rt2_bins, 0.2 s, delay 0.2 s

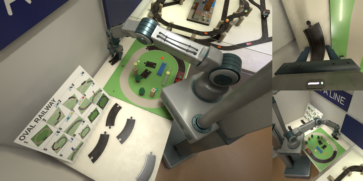R 657 305 816, -1 0 -100, -80 -60 1, 60. Base. Camera -109 516 1617, 45 -23 -86, -43 -90 2

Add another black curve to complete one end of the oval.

0 128 128 128 128 128 128 116 128 128 128
